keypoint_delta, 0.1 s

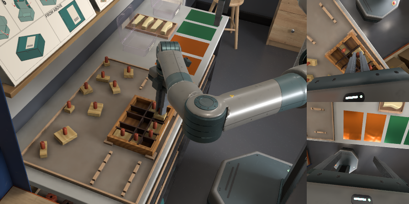R 358 692 1377, 0 100 0, 41 0 91, 128. L 99 868 935, 0 100 0, 63 1 -78, 14. Base. Camera 953, 5 66 75, 100 -8 0

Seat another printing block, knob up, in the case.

R500500500 L501510500492500510508500490 B500500500
